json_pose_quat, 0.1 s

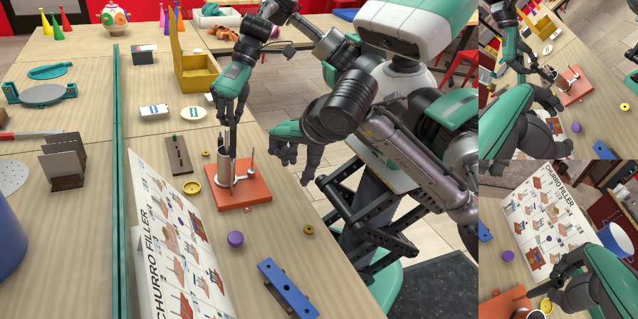R 533 -27 286, -1 0 -100, 80 60 -1, 9, tips 15 34 124, 23 60 125, 6 58 125, -10 43 56, -22 42 51. L 484 217 317, 0 0 -100, -3 100 0, 45, tips 15 -17 124, 23 -77 125, 6 -77 125, -10 -40 66, -21 -39 59. Base. Camera 736 607 690, -26 -74 -62, -95 30 4
{"right": {"position": [0.533, -0.027, 0.286], "rotation": [0.003, -0.447, -0.894, 0.002], "gripper": 0.009, "thumb": [0.015, 0.034, 0.124], "index": [0.023, 0.060, 0.125], "middle": [0.006, 0.058, 0.125], "ring": [-0.010, 0.043, 0.056], "little": [-0.022, 0.042, 0.051]}, "left": {"position": [0.484, 0.217, 0.317], "rotation": [0.001, 0.013, -1.000, -0.002], "gripper": 0.045, "thumb": [0.015, -0.017, 0.124], "index": [0.023, -0.077, 0.125], "middle": [0.006, -0.077, 0.125], "ring": [-0.010, -0.040, 0.066], "little": [-0.021, -0.039, 0.059]}, "base": [0.000, 0.000, 0.000]}

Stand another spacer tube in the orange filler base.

{"right": {"position": [0.533, -0.027, 0.280], "gripper": 0.000, "thumb": [0.015, 0.044, 0.121], "index": [0.022, 0.056, 0.124], "middle": [0.006, 0.052, 0.123], "ring": [-0.010, 0.042, 0.056], "little": [-0.021, 0.041, 0.051]}, "left": {"position": [0.483, 0.217, 0.317], "thumb": [0.015, -0.016, 0.124], "ring": [-0.010, -0.040, 0.067]}}
